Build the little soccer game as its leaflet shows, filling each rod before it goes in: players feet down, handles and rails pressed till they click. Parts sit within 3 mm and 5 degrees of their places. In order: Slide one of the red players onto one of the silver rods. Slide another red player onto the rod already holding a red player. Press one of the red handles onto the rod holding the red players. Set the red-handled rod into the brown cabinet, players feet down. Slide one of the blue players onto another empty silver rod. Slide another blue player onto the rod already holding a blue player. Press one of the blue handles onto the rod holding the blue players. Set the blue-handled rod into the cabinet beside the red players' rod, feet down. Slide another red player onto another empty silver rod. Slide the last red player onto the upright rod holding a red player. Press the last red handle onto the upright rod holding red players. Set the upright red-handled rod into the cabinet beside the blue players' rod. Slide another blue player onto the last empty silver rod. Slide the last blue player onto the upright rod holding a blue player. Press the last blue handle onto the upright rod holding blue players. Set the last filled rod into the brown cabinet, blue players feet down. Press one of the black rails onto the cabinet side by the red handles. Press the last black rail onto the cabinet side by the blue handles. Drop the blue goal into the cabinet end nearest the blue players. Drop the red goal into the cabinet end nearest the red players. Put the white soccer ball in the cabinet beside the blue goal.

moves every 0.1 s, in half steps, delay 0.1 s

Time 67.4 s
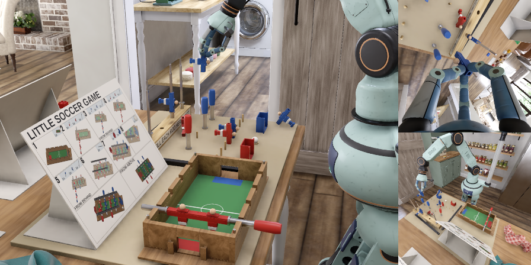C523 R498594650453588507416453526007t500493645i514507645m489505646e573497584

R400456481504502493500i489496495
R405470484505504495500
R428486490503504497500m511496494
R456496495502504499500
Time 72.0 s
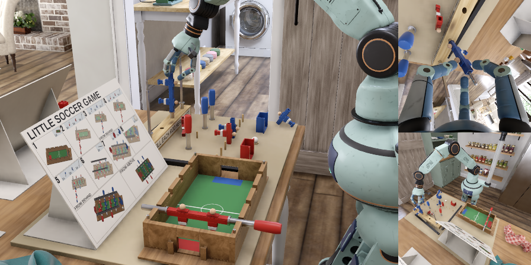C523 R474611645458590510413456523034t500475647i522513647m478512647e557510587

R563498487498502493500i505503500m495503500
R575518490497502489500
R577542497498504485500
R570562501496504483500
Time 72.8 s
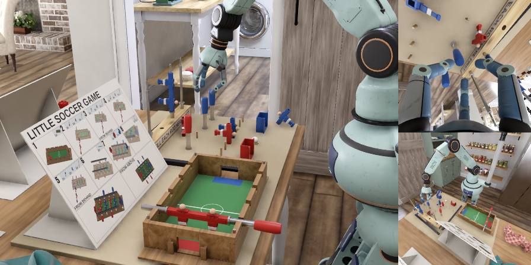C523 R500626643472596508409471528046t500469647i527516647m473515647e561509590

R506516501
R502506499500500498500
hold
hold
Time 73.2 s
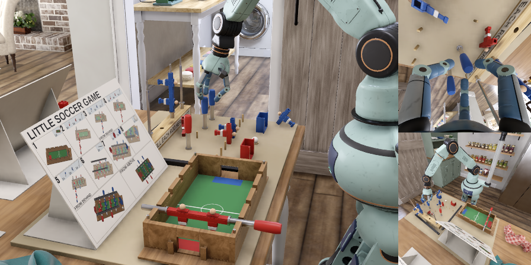C523 R502632644475597508408474528046t500469647i527516647m473515647e560511592

R498506501
R495516503
R491528502
R489538501t500506500i496497500m505497500
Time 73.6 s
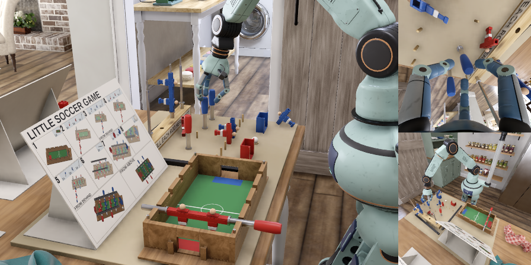C523 R501634644475597508408474528046t500469647i527516647m473515647e558514593

R491540502
R491536502t500506500i496498500m505497500
R493524502t500506500i495498500m505497500
R496516501t500506500i495498500m505497500
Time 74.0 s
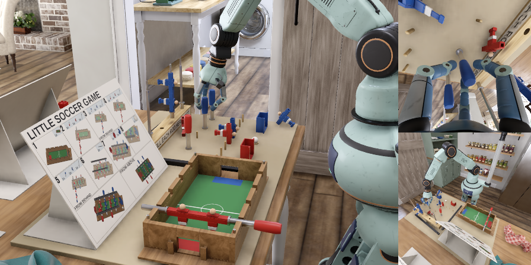C523 R499642644475597508408474528035t500476647i523513647m478513647e555519595

R498506501t500506500i496497500m505497500
Rt500506500i496497500m505497500
Rt500506500i496497500m505497500
Rt500506500i495498500m505497500
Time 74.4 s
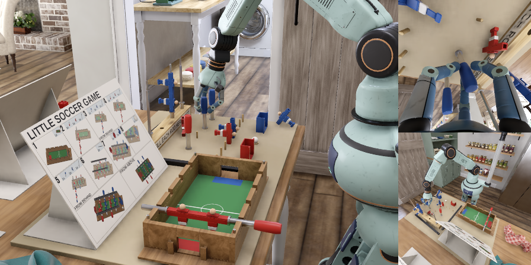C523 R499643645475597508408474528023t500482647i519511647m483510647e555520595

Rt500500499i498499500m501499499
Rt500509496i490494495m511493494
Rt500517491i480488488m521488487
R500492500t500523487i474485482m527485481
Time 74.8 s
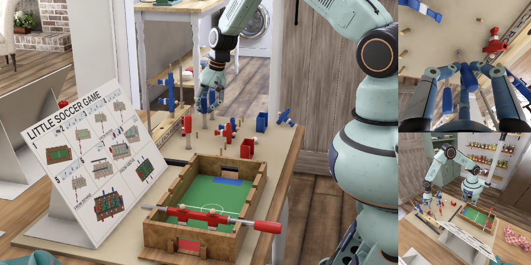C523 R499643645475597508408474528019t500484647i517509647m485509647e555520595

R500480500i474485482
R498462500
R494448499498500501500t500520488
R490438498496502501500
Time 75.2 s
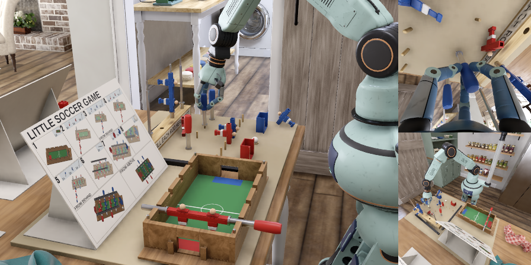C523 R499639645475597508408474528016t500486646i516509646m486508646e556517594

R486434498496504499500
R482432498496504499500
R480432497494504499500
R478432498495504497500
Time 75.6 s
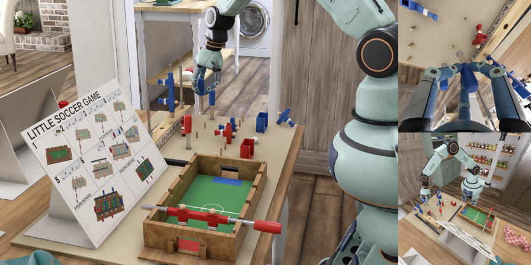C523 R496625644475597506408475531016t500486646i516509646m486508646e559511590

R478432498497504497500
R476434498497504497500
R474434497
R471434499499504498500
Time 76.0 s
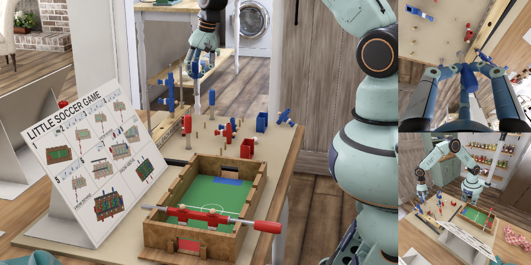C523 R491610643477597503409478535016t500486646i516509646m486508646e560508587

R471436499499504498500
R469436500501504496500
R465436501503506497500
R460440502502506499500
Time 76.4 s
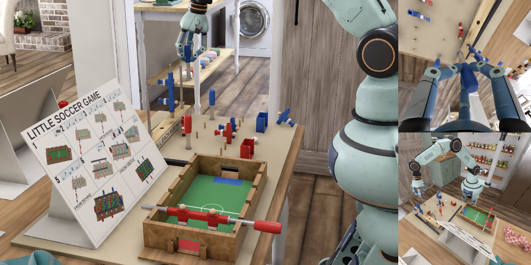C523 R485595643480598504409480537016t500486646i516509646m486508646e559507585

R458446504502506499500
R452456509502506499500
R450470510502506499500
R460486511504504499500
